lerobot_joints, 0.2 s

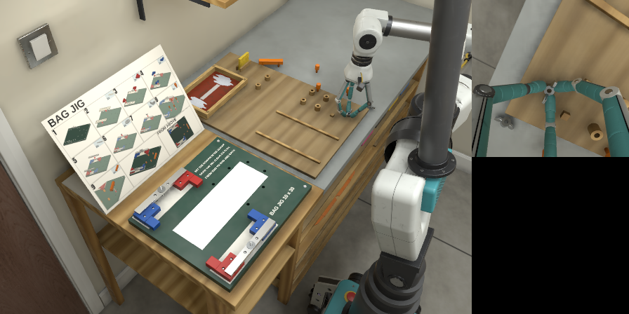R joints 100 105 -82 127 -86 94 -153, 329 -422 23, 0 1 -100, 100 -9 0, 11, tips 0 -13 199, 9 6 199, -10 6 199. Torso joints 196. Base. Camera 56 705 1004, 36 -57 -73, -85 -53 -1
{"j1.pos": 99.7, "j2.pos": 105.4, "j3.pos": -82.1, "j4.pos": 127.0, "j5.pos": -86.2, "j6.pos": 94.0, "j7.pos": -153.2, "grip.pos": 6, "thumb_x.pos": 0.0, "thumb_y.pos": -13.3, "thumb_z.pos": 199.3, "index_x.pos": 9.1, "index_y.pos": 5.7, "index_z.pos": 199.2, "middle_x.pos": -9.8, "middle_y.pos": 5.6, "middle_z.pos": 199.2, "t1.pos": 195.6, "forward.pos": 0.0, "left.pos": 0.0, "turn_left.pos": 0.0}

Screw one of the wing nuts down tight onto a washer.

{"j1.pos": 100.2, "j2.pos": 105.2, "j3.pos": -80.5, "j4.pos": 126.8, "j5.pos": -85.0, "j6.pos": 95.7, "j7.pos": -153.1, "grip.pos": 0, "thumb_x.pos": 0.0, "thumb_y.pos": -3.7, "thumb_z.pos": 196.8, "index_x.pos": -0.2, "index_y.pos": 0.6, "index_z.pos": 195.8, "middle_x.pos": 0.0, "middle_y.pos": 0.6, "middle_z.pos": 195.8, "t1.pos": 195.5, "forward.pos": 0.2, "left.pos": 0.0, "turn_left.pos": 0.0}
